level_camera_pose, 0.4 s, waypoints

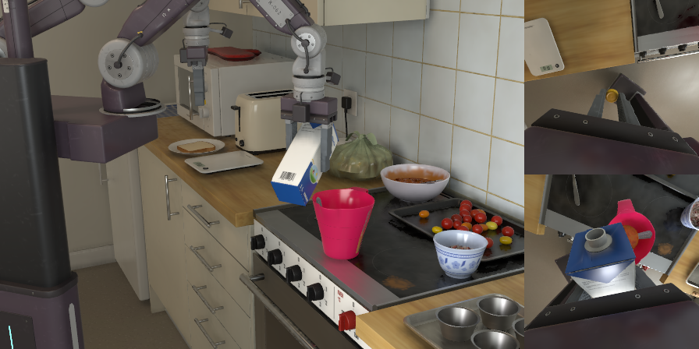R 90 418 1418, -1 100 3, 86 2 -52, 67. L -173 348 1795, 0 100 0, 2 0 -100, 26. Camera 636, -1 30 95, 100 2 0
R522605605499600503586502448067 L457587699500600500502500400026

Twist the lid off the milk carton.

R525613590492599489580500439057 L457587699500600500502500400000
